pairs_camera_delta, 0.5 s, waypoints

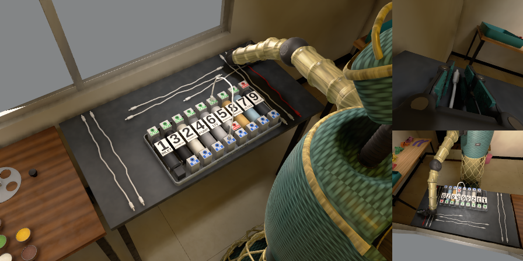R 369 -430 1859, 75 -21 63, 58 67 -46, 26. Base. Camera 1295, 2 -58 -82

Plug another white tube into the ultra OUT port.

position x=+0 y=+1 z=+2 rotation rx=+0.1 ry=-0.3 rz=+0.2 grip=-11 | base forward=+0 left=+0 turn_left=+0.0
